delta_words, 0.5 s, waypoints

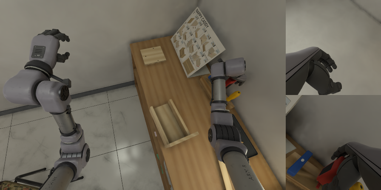R 508 652 383, 2 100 -6, 93 0 36, 69, tips 15 5 124, 24 88 126, 5 89 125, -15 89 122, -37 88 109. L -294 358 362, -4 67 74, -9 73 -67, 36, tips 15 -21 124, 23 -72 125, 5 -72 125, -13 -72 121, -33 -73 109. Base. Head 0 66. Camera 1608, 0 91 41, 100 0 0

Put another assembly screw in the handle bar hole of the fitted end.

R up 69 tipaway 0 open 1t500500500i500500500m500500500r500500500l500500500 L right 0 close 1t500500500i500499500m500501500r500500500l500500500 B500500500
